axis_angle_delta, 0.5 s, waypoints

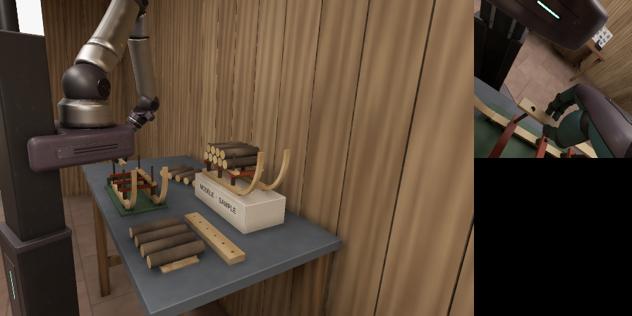R 241 179 179, -1 2 -100, -95 30 2, 12, tips 16 33 124, 24 60 125, 6 60 125, -10 43 56, -22 42 51. Base. Camera -298 -809 465, 76 61 -24, 63 -77 4

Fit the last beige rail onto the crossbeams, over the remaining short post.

position: 0.1 0.0 -1.7; rotation: 0.88 -0.28 0.38 3.0; gripper: 0.0; thumb: 0.3 2.3 -0.9; index: -0.2 -1.2 -0.4; middle: -0.1 -1.1 -0.5; ring: 0.0 0.0 0.0; little: 0.0 0.0 0.0
base: 0.0 0.0 0.0
